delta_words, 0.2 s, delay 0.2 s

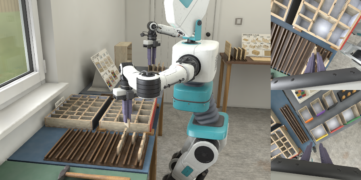R 117 427 1895, 0 100 0, 73 0 68, 30. L -40 564 1224, 0 100 -1, 89 1 45, 9. Base. Camera 666, 0 32 95, 100 0 0

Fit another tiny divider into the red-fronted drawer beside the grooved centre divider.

R right 0 tipaway 0 L left 4 away 88 ccw 18 close 9 B500500500
